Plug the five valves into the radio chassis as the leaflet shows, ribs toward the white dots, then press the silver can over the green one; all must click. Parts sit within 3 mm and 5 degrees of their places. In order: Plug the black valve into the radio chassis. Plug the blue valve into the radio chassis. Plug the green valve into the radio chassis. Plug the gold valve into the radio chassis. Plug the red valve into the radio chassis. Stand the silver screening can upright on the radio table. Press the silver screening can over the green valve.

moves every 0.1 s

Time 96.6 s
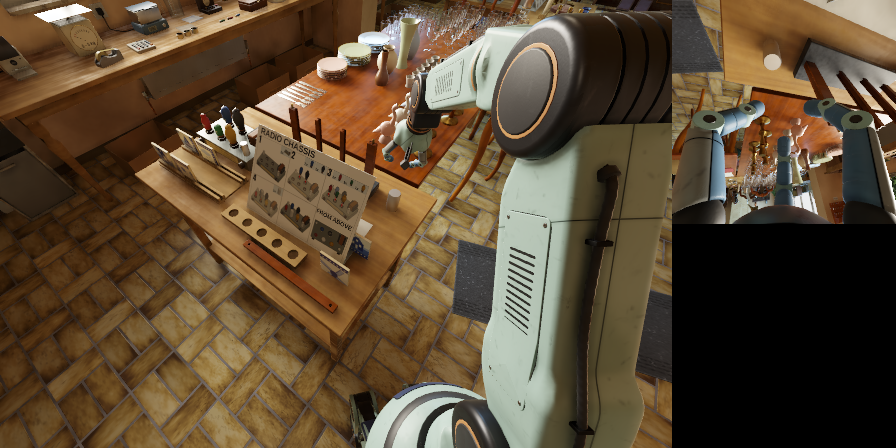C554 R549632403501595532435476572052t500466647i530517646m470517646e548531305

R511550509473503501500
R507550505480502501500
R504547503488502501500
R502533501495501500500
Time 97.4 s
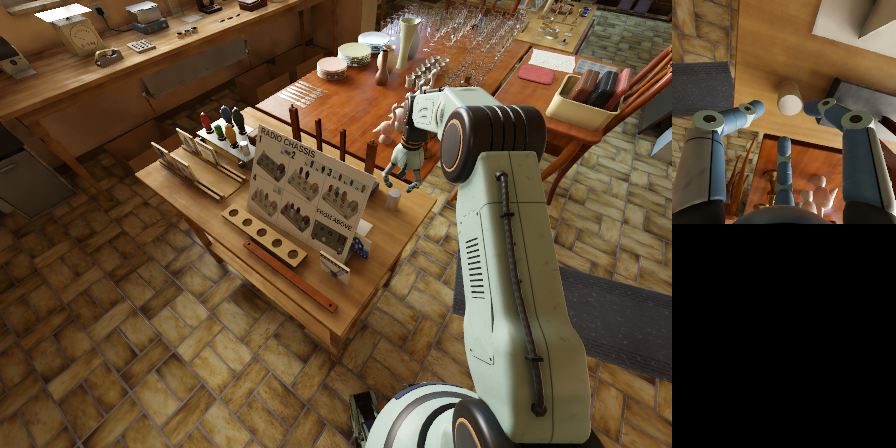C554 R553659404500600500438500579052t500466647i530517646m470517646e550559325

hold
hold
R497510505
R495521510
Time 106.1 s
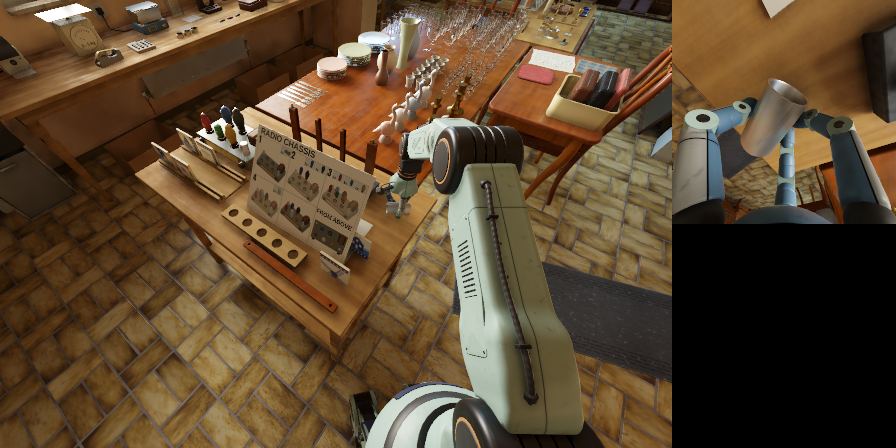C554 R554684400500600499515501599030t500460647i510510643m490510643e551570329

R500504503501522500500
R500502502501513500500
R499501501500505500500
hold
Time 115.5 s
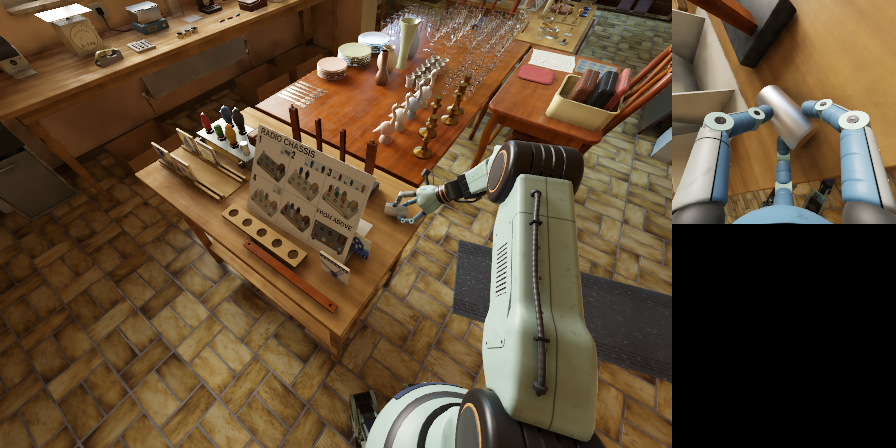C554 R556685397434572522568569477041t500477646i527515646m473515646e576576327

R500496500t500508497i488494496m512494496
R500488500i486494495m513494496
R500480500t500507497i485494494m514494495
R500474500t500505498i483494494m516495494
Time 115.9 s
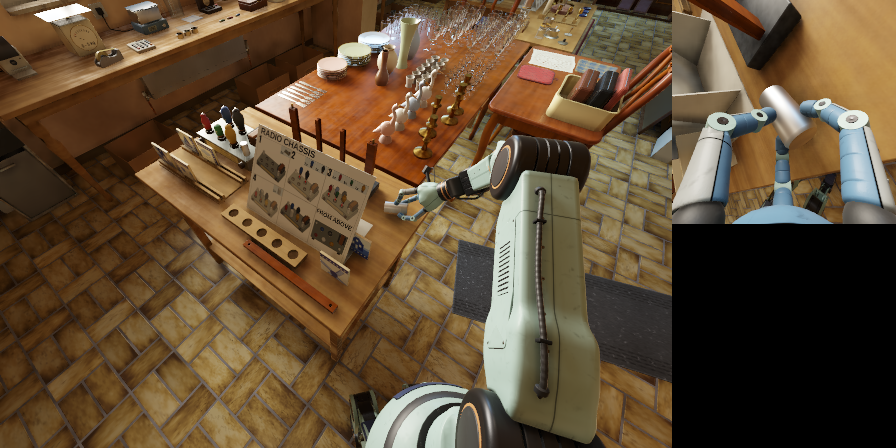C554 R556680397434572522568569477036t500482644i527514646m473513646e575572326

R500472500t500506498i482493493m517494494
R500471499i481493493m519494493
R500474500t500507497i480493492m520494492
R500481500t500507497i479492492m521494492
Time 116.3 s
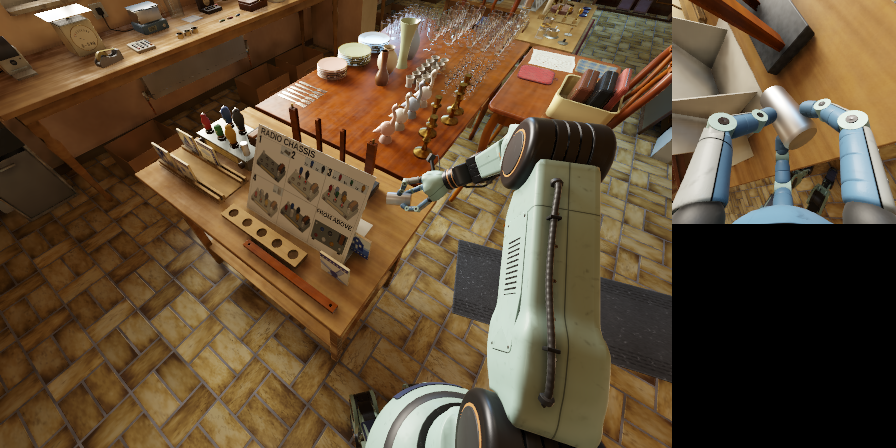C554 R556668397435572523568569477035t500482644i526513646m473513646e574563323

R499489500t500508496i478492491m522493491
R499495500i477492490m523493490
Rm524493490
Ri476492490
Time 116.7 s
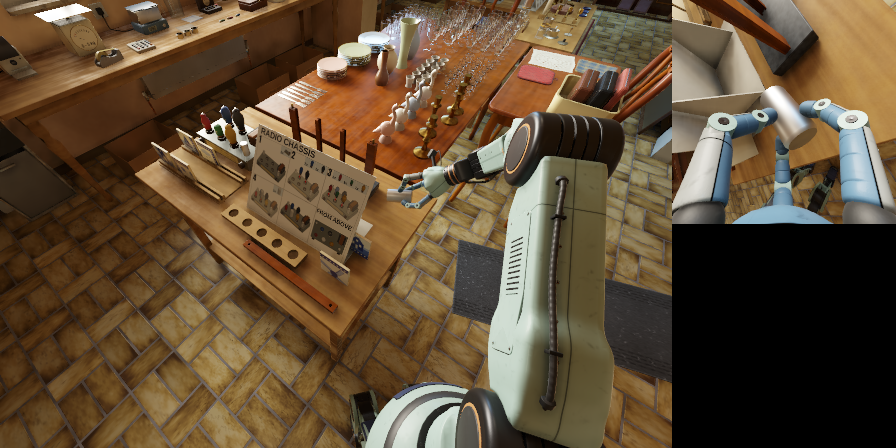C554 R556665397434572522568569477035t500483644i526513646m473513645e574561322

Rm524494490
Rt500507497
Ri476493490
hold
Rm525494490
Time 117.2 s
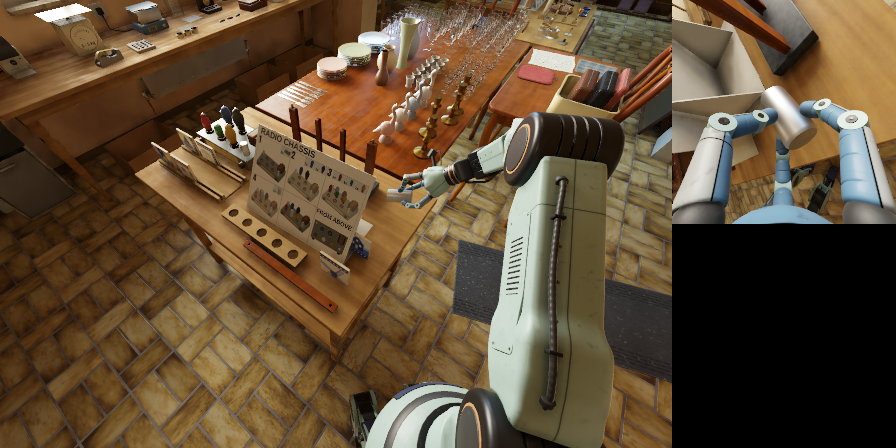C554 R556665397434572522568569477035t500483644i526513646m474513645e574561322

R500500500503497499500t500506498i475493489
R500500500508492497500
R500500500515485493500m525494490
R500500500521477490500i475494490m525495490
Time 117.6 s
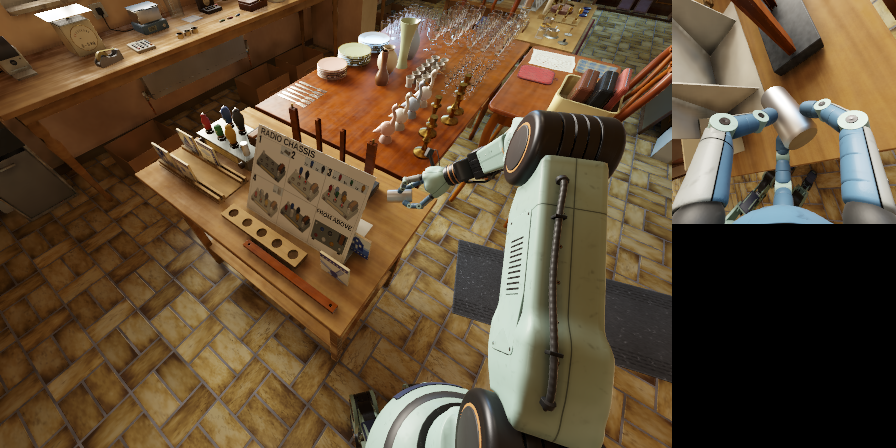C554 R556665397436573523575566500035t500483644i526513646m474513646e574561322

R500501500525472488500t500505498
R500501500527469487500
R500501500527468487500m524495490
R500500500527467487500
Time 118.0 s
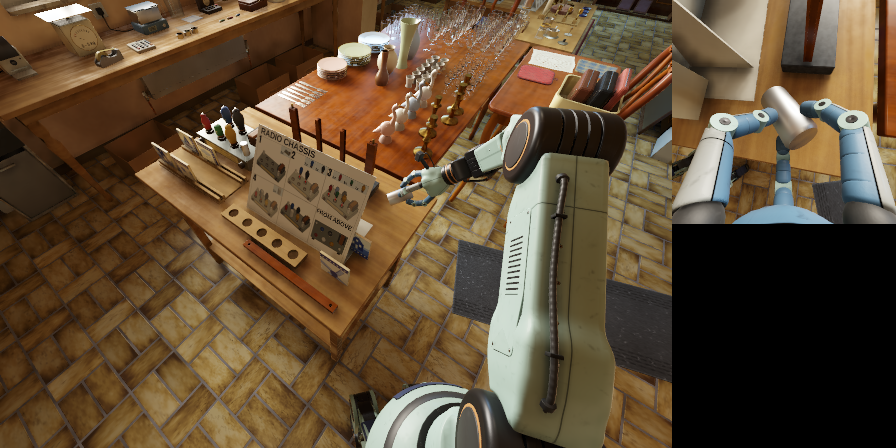C554 R556666397440576523571538559035t500483644i526514646m474514646e572559322

R500500500527466486500t500504498m525495490
R500501500527466486500
R500501500526466486500i475495489
R500500500526466486500
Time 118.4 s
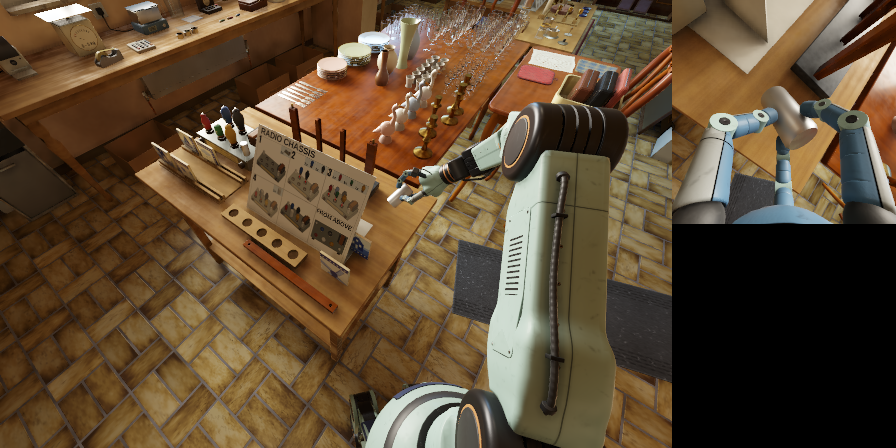C554 R556666397444579524533495594035t500483644i526514646m474514646e571557321

R500500500525466486500t500503499
R500501500524465486500m525496490
R500501500524464486500
R500500500524464486500
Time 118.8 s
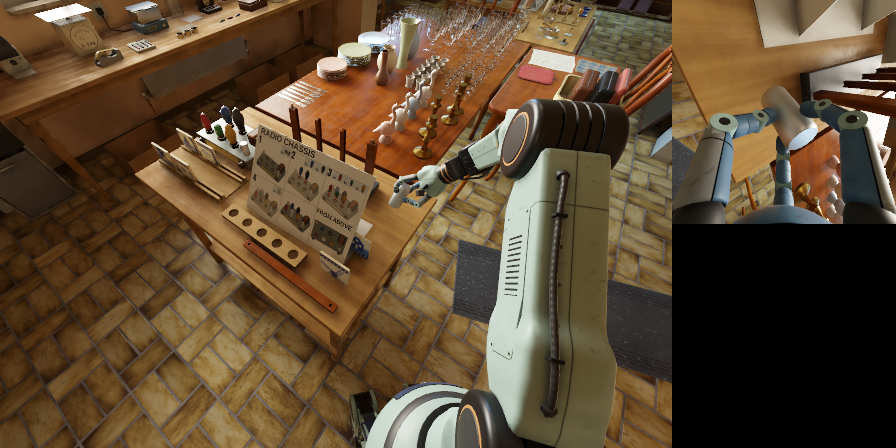C554 R556666397448582524476459588035t500483644i526514646m474514646e569556321

R500500500523465486500i474495489
R499501500522466487500t500503499
R499502500519470488500t500502499
R500504500514477491500
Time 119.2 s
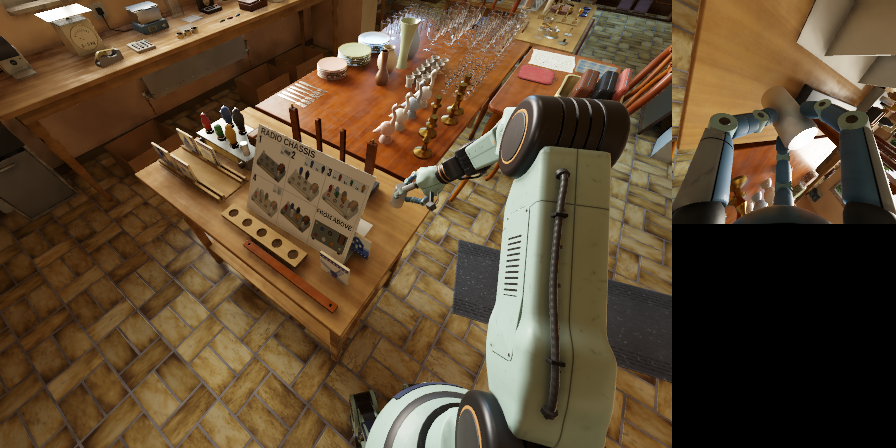C554 R556667397452584526433446550035t500483644i526514646m474514646e568554320

R500508500509486494500
R500513500504494497500m526497489
R500512500i474496489
R500506500
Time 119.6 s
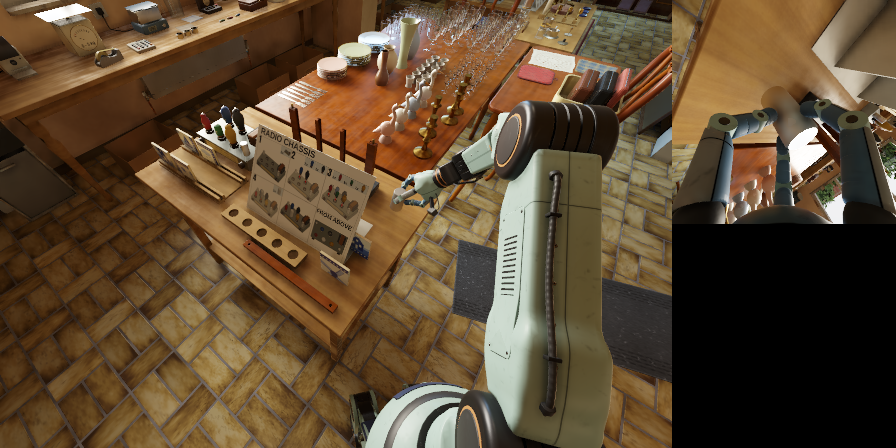C554 R556672397453584526426446541035t500483644i526514646m474514646e568557321

hold
R500500500t500501500
hold
hold
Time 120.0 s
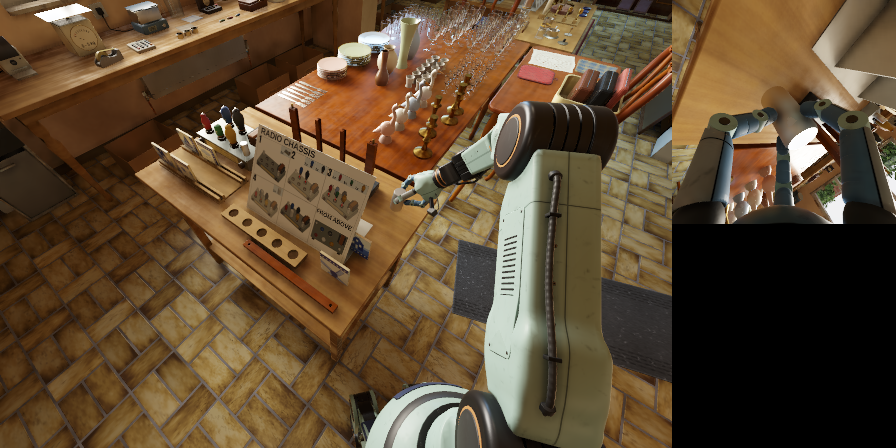C554 R556672397453584526426446541035t500482645i526514646m474514646e568557322

R500506500499500500500t500502499
R500512500498500500500
R500513500
R500510500
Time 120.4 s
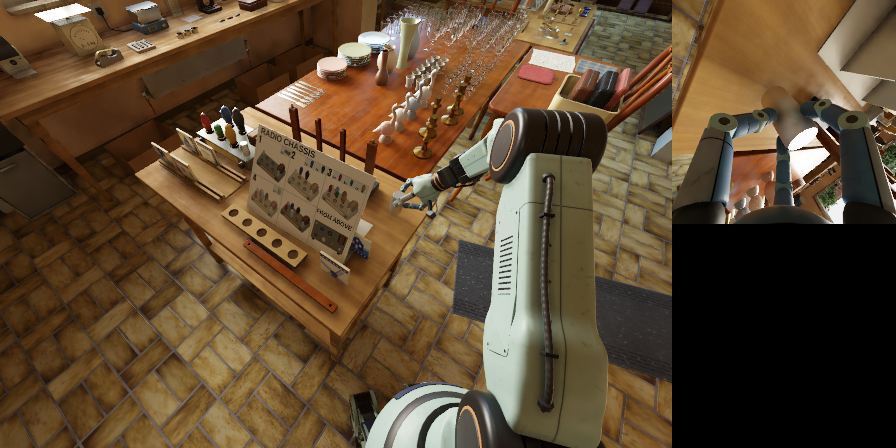C554 R556676397453585524426447542035t500483644i526514646m474514646e568560323

R500509500
R500508500t500501500
R500508501
R501507501
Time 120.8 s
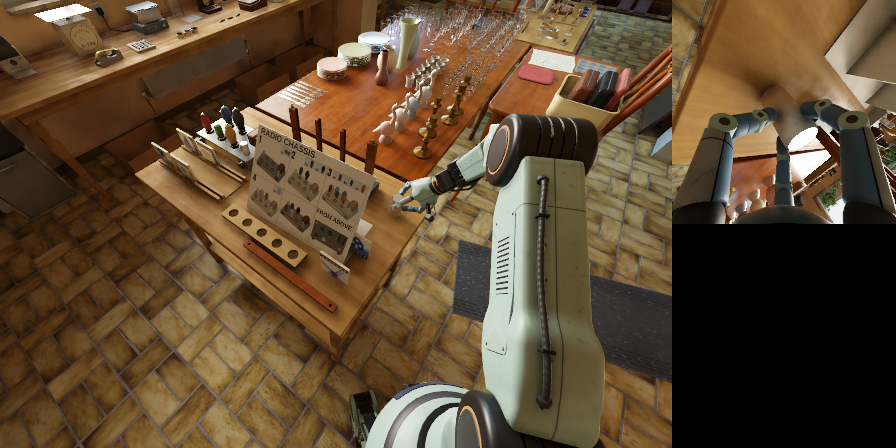C554 R556679397453585524426447542035t500482645i526514646m474514646e569563324

R501504500m526496489
hold
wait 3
Rt500501500i487496496m513496496
Rt500501500i499500500m501500500
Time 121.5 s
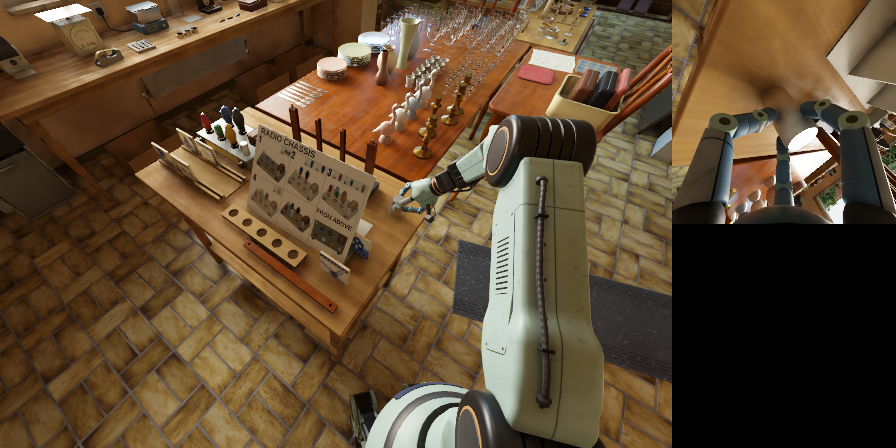C554 R557680397453585524426447542036t500482645i527514646m474514646e569564325

R500501500t500498500i502501500m498501500
Rt500495500i503502500m497502500
Rt500482501i508505500m492506500
Rt500477501i515510500m485510500
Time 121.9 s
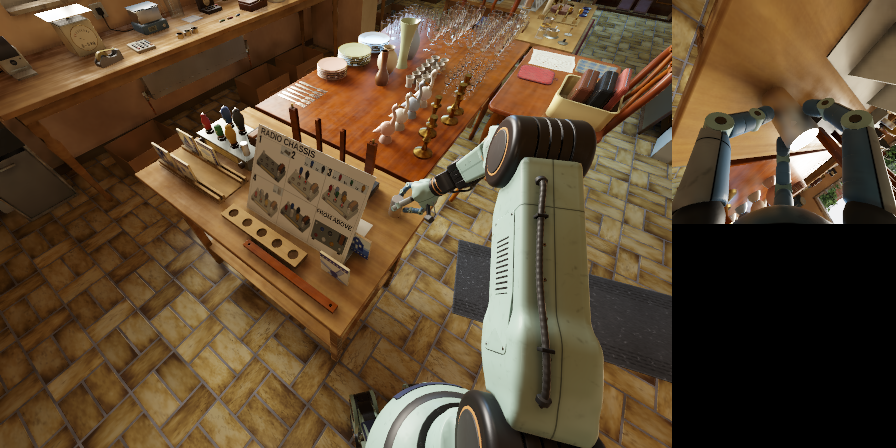C554 R557681397453585524426447542047t500475645i531516646m469516646e569564325

Ri510507500m490507500
Rt500490500i503503500m497502500
hold
hold
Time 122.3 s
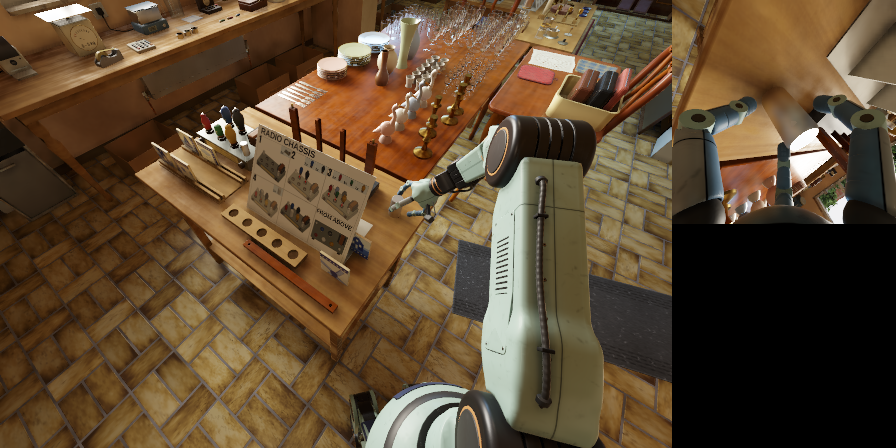C554 R557681397453585524426447542073t500457646i539523646m461522646e569564325

hold
hold
R498498501497500495500
R496497501494500489500
R493495502491500483500
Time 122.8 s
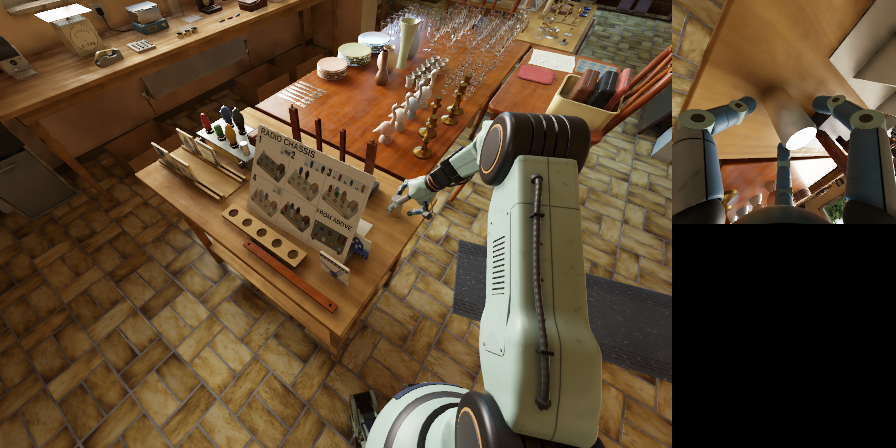C554 R556680398462591519421458545072t500457646i539522646m462522646e566562325

R492495503489500479500
R492494504489500477500
R493494504490500478500
R495494503492500482500
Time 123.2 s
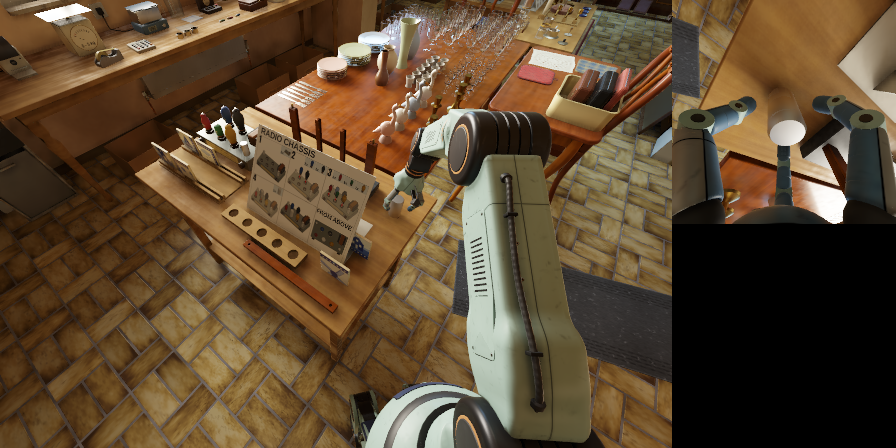C554 R554677399492600504413491548072t500456646i539522646m462522646e555562326

R497496502494500488500
R499499501497500494500
hold
hold
hold
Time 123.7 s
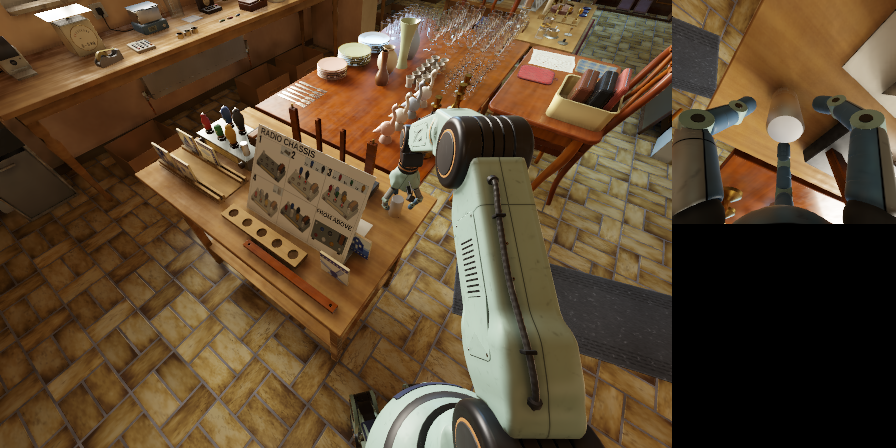C554 R553677399500600500413500549072t500457646i539522646m462522646e551565327

hold
Rt500504500i496497500m504498500
hold
Rt500504500i496498500m504498500
Rt500504500i496498500m504498500
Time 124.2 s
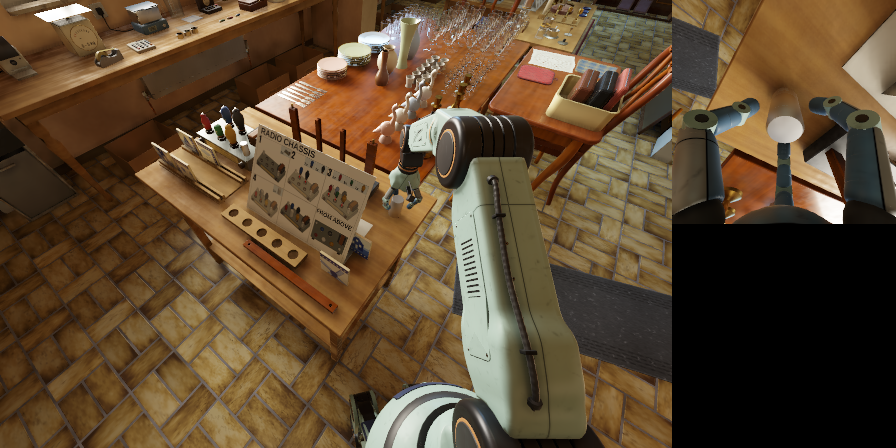C554 R553677399500600500413500548064t500461646i535520647m465520646e551565327

Rt500504500i496498500m504498500
Rt500504500i496498500m504498500
Rt500504500i496498500m504498500
Rt500504500i496498500m504498500
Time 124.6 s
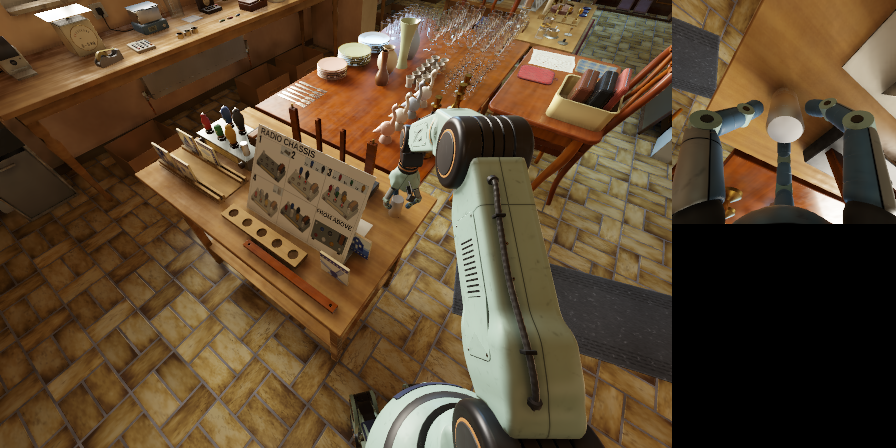C554 R553677399500600500413500548053t500466646i530518647m470517646e551565327

Rt500504500i496498500m504498500
Rt500504500i496498500m504498500
Rt500504500i496498500m504498500
Rt500504500i496497500m504498500
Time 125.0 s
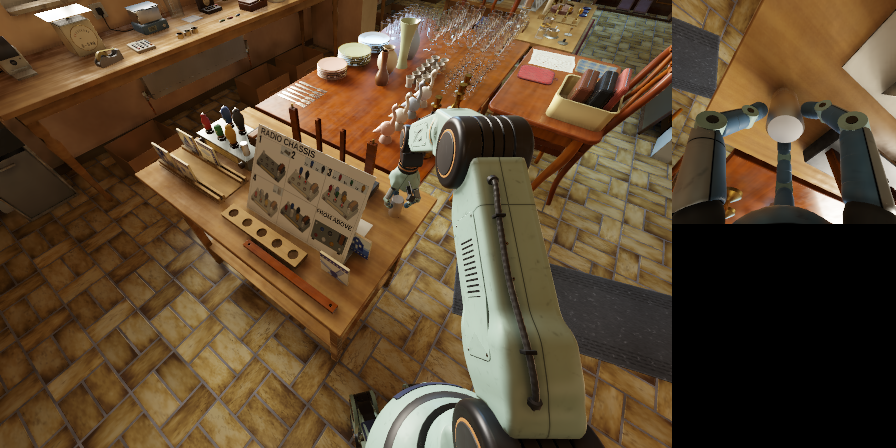C554 R553677399500600500413500548043t500471646i526515647m474515646e551565327

Ri496497500m504498500
Rt500504501i500499500m499500500
Rt500499500i498499499m501499499
Rt500506498i490495496m510494496
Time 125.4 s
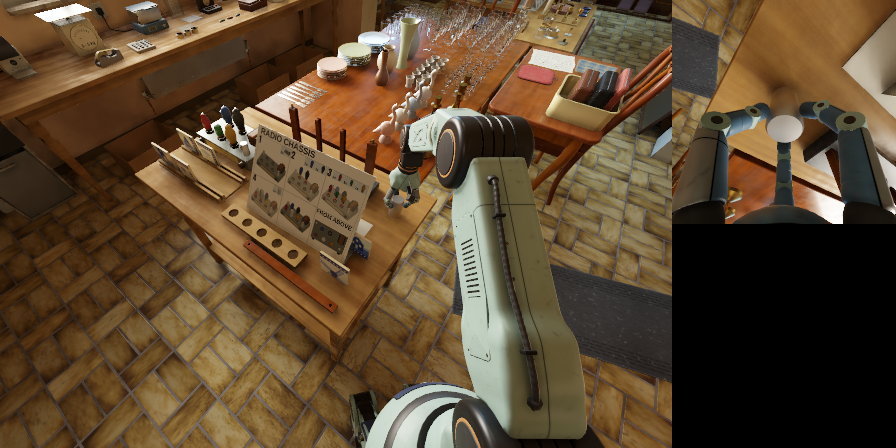C554 R553677399500600500413500548041t500472647i525514647m475514646e551565327

Rt500512495i482490492m518489492
Rt500517493i478488489m522488490
hold
Ri479489490
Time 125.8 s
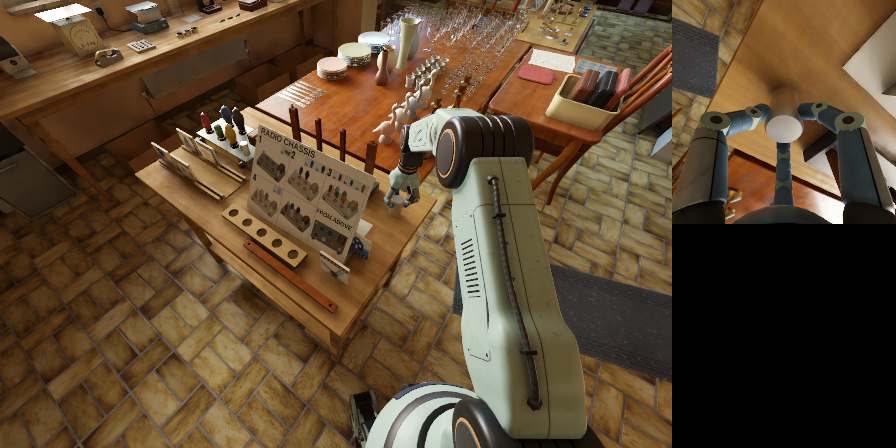C554 R553677399500600500413500548037t500474646i523513646m476513646e551565327

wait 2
R500490500
R499479500
R499467499500501500500
R499458499
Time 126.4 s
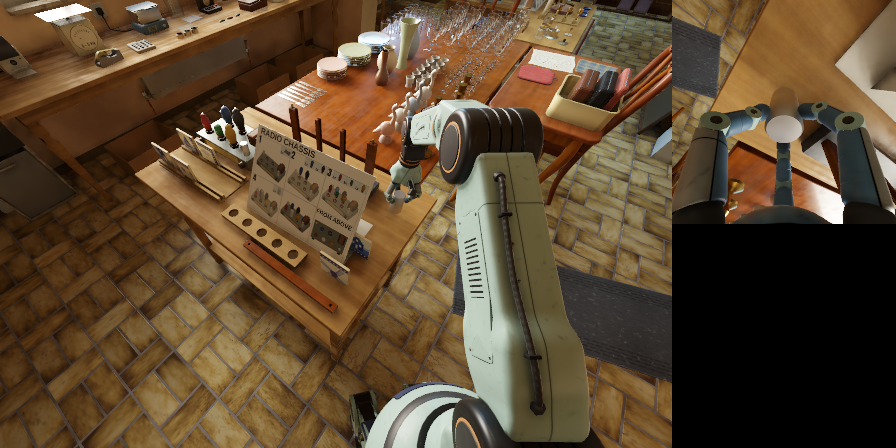C554 R553668399500600500413500549037t500474646i523513646m476513646e550559325

R499448499502501500500
R497441498503502499500
R495438497504502499500
R492439496505502500500
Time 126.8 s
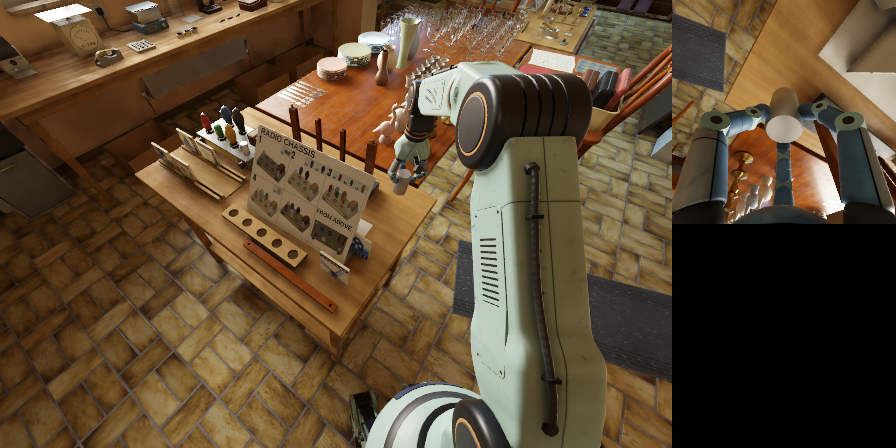C554 R552643399501600505414498551037t500474646i523513646m476513646e549544316

R489440496507502500500
R486441494509501500500m522490490
R482441492510501501500
R477443490511501502500
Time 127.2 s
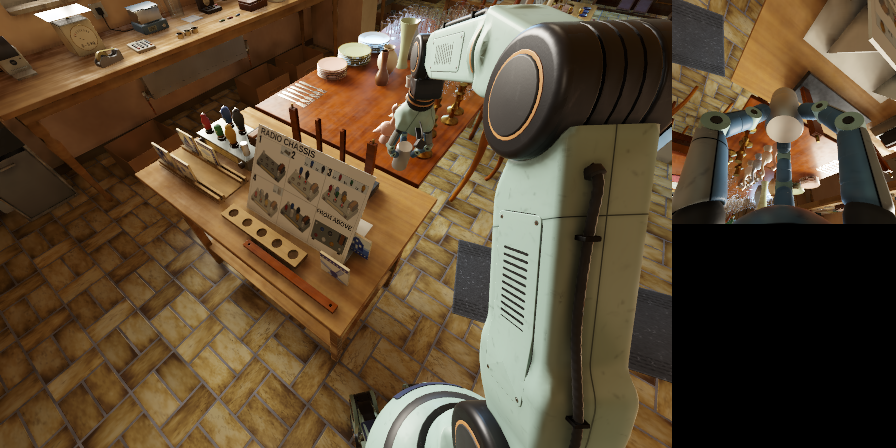C554 R546617397501598519415491552037t500474646i523513646m477513646e547529302

R468450488513500503500
R461458486514499504500
R453472483514497506500
R446485480514495507500
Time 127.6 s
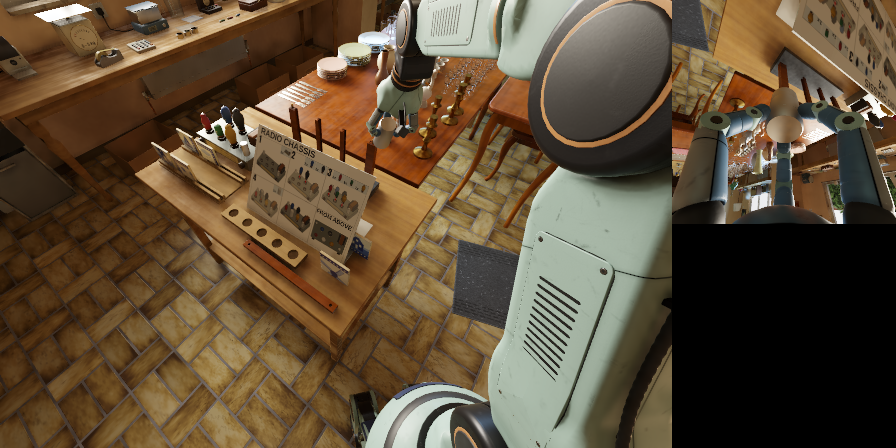C554 R531599393496593536416478549037t500474646i523513646m477513646e544516284

R443495479514495508500
R442499479514495509500
R443502479513494510500
R444505480512493511500
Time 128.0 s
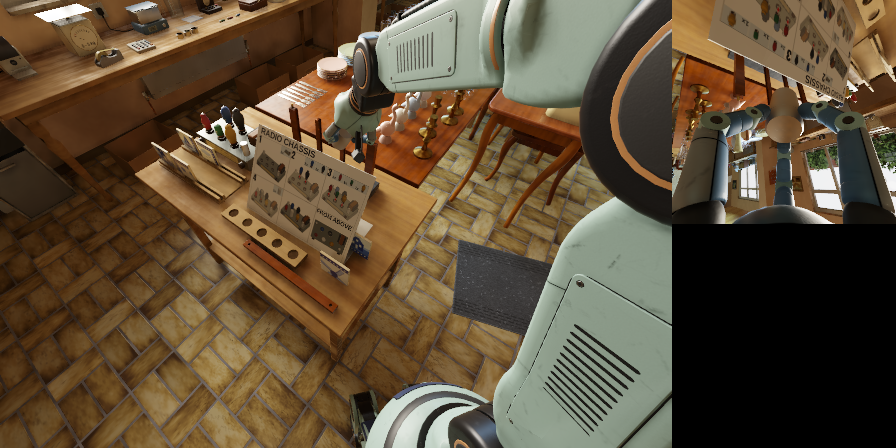C554 R502597383480580556417456533037t500474646i523513646m477513646e541511272

R444513481511493511500
R447522482509494510500
R454535485507495509500
R463545488505497508500
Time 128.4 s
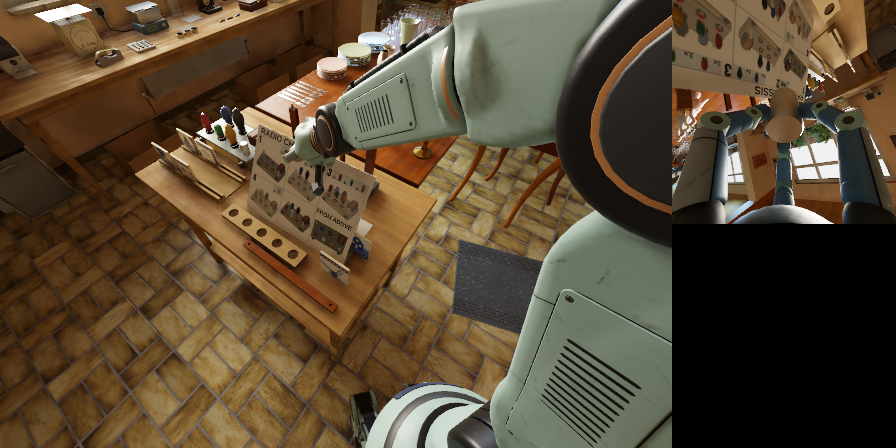C554 R480606376464567565422440518037t500474646i523513646m477513646e537512273

R475546491503499506500
R486540495501500504500
R494529498
R498518499
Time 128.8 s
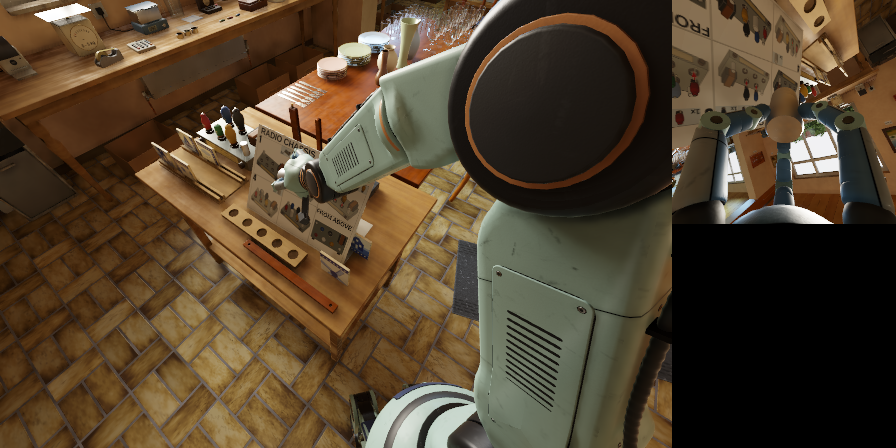C554 R472622373459563566426435516037t500474646i523513646m477513646e530518282

R500508500
R500502500
hold
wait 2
B498502500
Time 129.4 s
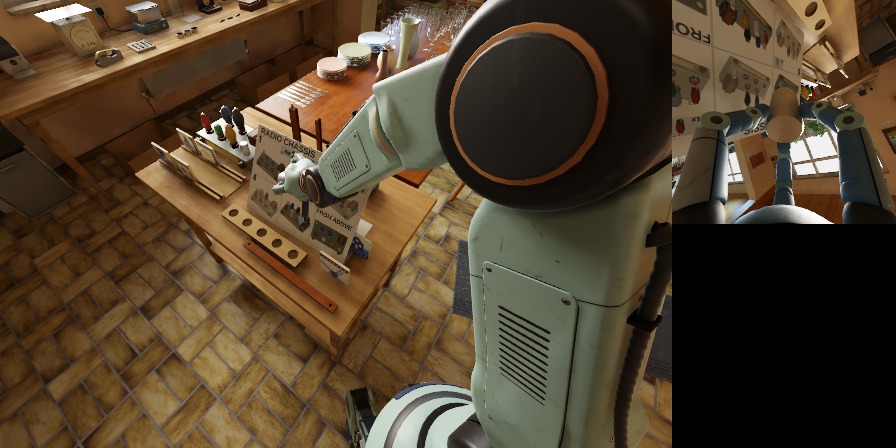C554 R472624373459563566426435516037t500474646i523513646m477513646e529519283

B495506500
B490512500
R499500499 B485519500
B481525500
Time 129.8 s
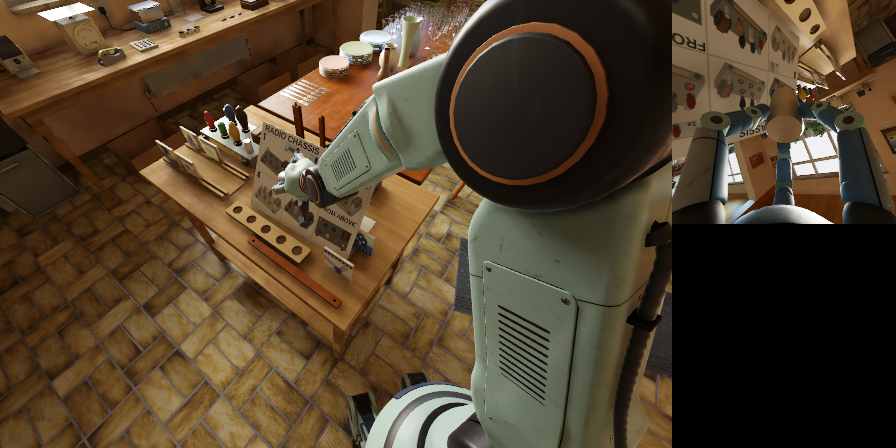C554 R472624373459563566426435516037t500474646i523513646m477513646e528519283

B477529500
B474532501
B473533501
B472534500
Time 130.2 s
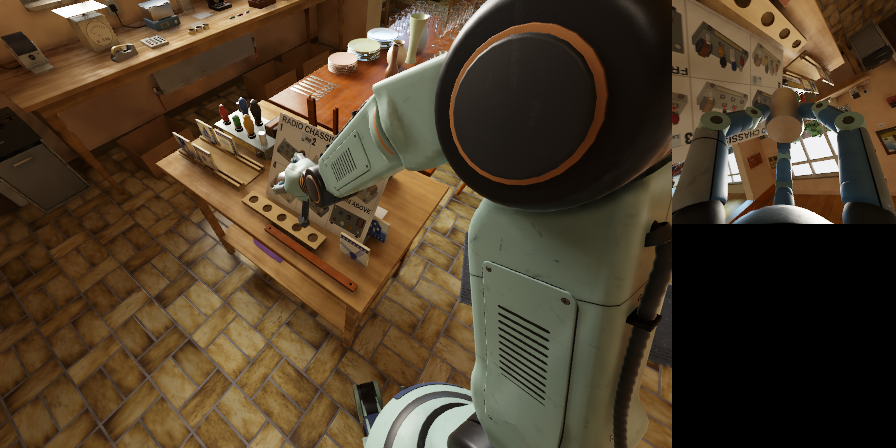C554 R472624373459563566426435516037t500474646i523513646m477513646e529519283

B473533500
B475531500
Rt500516493i479490490 B478528500
B482523500
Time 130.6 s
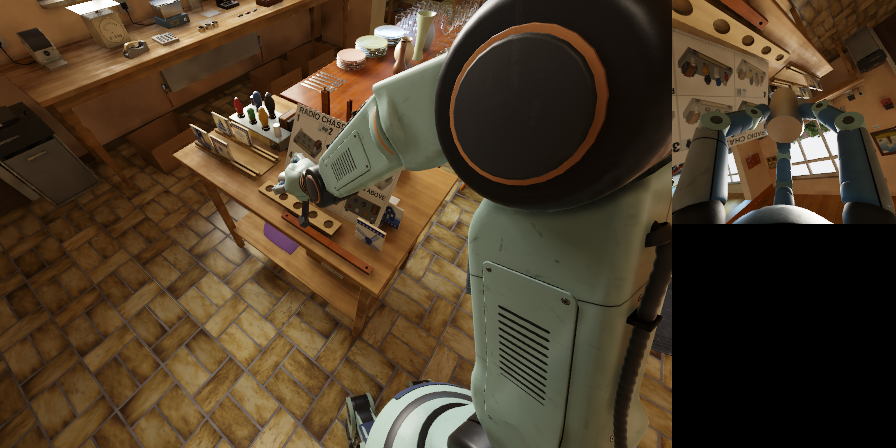C554 R472624374459563566426435516037t500474646i523513646m477514646e529519284

B486518501
B490512501
B495506500
hold
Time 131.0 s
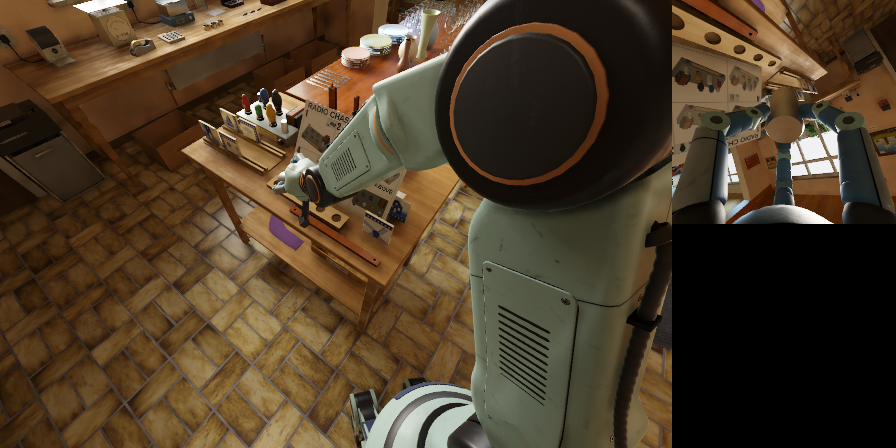C554 R472624374459563566426435516037t500474645i523513646m477514646e529519284

hold
hold
hold
hold
